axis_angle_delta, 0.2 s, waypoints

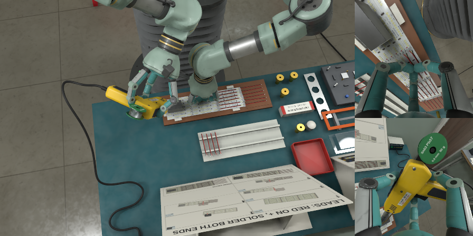R 520 -162 249, 63 -53 -57, -65 -76 0, 63, tips 0 -42 146, 33 18 146, -34 20 146. L 417 18 14, 0 0 -100, -100 0 0, 0, tips 0 9 132, 6 -4 132, -7 -5 132. Base. Camera 859 -129 951, -38 5 -92, 18 98 -2

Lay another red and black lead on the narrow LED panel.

right position: 0.0 0.0 0.1; rotation: -0.95 0.07 -0.31 0.2; gripper: 4.9; thumb: 0.1 2.9 -0.9; index: -2.9 -2.9 -1.7; middle: 1.6 -1.1 -0.6
left position: 0.0 0.0 -0.6; rotation: -0.33 -0.05 0.94 0.2; gripper: 0.0; thumb: 0.0 0.1 -0.1; index: 0.1 0.0 -0.1; middle: -0.1 0.0 -0.1
base: 0.0 0.0 0.0
